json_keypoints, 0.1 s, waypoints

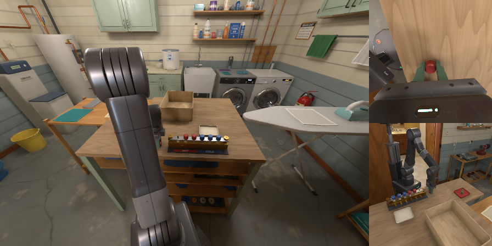R 467 -71 874, 0 -1 -100, 92 -40 0, 27. Base. Camera -87 -31 1415, 76 -28 -58, -35 -94 0
{"arm": {"points": [467.5, -70.5, 994.1, 445.6, -61.9, 874.1, 488.7, -80.4, 874.1]}, "base": [0.0, 0.0, 0.000]}

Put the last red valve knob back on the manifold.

{"arm": {"points": [466.0, -73.5, 1074.9, 456.3, -69.3, 954.9, 475.1, -77.6, 954.9]}, "base": [0.7, 0.3, -0.001]}
